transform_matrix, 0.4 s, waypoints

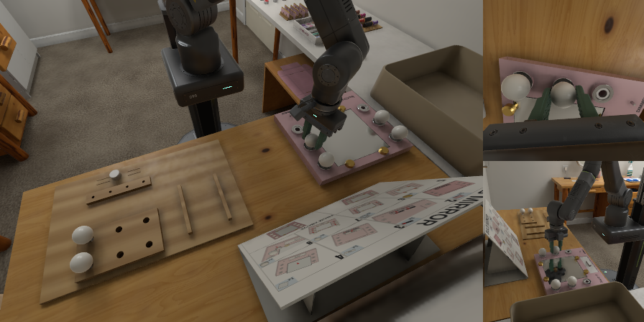R 526 193 60, 0 0 -100, -96 -26 0, 38. Base. Camera 858 -136 553, -56 19 -81, 36 93 -3
matrix: 0.264 -0.964 -0.001 0.526 -0.964 -0.264 0.004 0.193 -0.004 -0.001 -1.000 0.060; gripper: 0.038
base: 0.000 0.000 0.000

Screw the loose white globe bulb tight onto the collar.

matrix: -0.636 -0.772 0.002 0.526 -0.772 0.636 0.002 0.193 -0.003 0.000 -1.000 0.061; gripper: 0.032
